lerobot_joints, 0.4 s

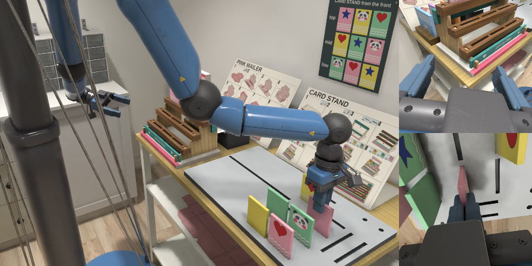R joints 43 20 65 0 -85 -127, 427 -536 98, 0 0 -100, 99 -10 0, 7. L joints 76 4 59 60 -111 -139, 304 376 119, 65 -71 -25, -76 -62 -19, 94. Torso joints 828. Base. Camera -253 -914 666, 54 72 -44, 80 -61 -1
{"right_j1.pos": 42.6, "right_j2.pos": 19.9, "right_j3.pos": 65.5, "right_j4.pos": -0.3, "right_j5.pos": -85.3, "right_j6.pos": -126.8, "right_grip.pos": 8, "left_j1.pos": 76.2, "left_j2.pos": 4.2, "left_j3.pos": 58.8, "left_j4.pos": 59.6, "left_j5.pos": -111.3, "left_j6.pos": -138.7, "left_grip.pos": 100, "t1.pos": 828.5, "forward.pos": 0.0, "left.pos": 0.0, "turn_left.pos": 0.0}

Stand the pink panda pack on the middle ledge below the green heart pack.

{"right_j1.pos": 41.3, "right_j2.pos": 17.8, "right_j3.pos": 75.4, "right_j4.pos": -0.1, "right_j5.pos": -93.2, "right_j6.pos": -123.8, "right_grip.pos": 5, "left_j1.pos": 76.2, "left_j2.pos": 4.2, "left_j3.pos": 58.7, "left_j4.pos": 59.6, "left_j5.pos": -111.3, "left_j6.pos": -138.7, "left_grip.pos": 100, "t1.pos": 828.5, "forward.pos": 0.0, "left.pos": 0.0, "turn_left.pos": 0.0}
